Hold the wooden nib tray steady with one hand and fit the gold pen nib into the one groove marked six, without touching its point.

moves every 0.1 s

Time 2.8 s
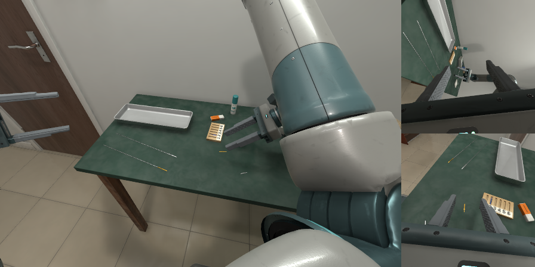C544 R523615360421561501501499600060e531502361 L401575352584519551504405529088e381613259

L501498498519504512500
hold
hold
L500499499
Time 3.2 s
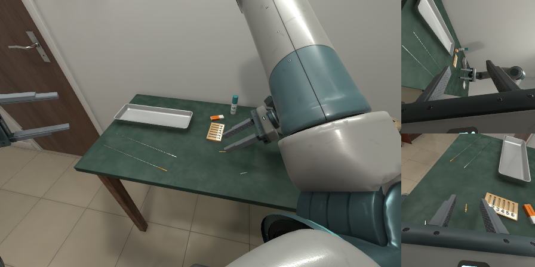C544 R522617359421561500500500600060e529504362 L402575352584519552511402518088e381614259

hold
hold
R500499499
hold
R500498498 L500498498
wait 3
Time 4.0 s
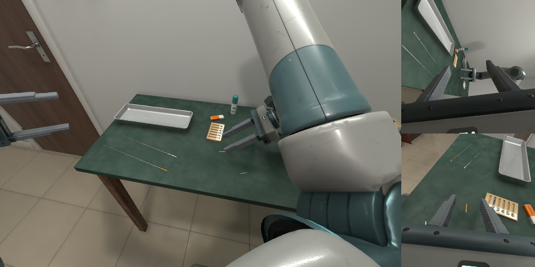C544 R522617359421561500500500600060e529504362 L401575351584519552511402518088e381613259

R499501499500499500460 L501499498
R495510499500498500500
R491520499500496500500
R491525498 L500499499
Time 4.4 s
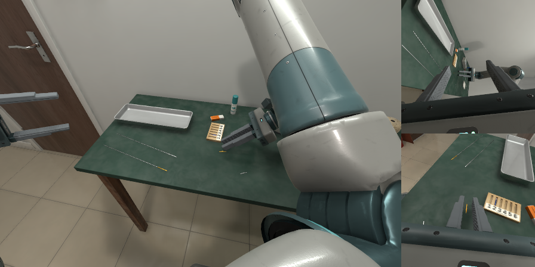C544 R520620359421561498497500600020e528506363 L402575351583519552511402518088e381614259

R493523499
R496517499
R497512499
R499507498
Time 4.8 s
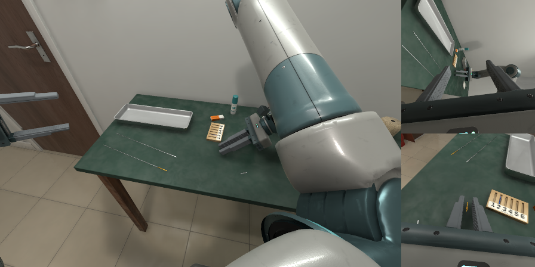C544 R519626359421561497496500600020e528512365 L402575351584519552511402518088e381614259

hold
hold
hold
R500500499500500500480
R500499499
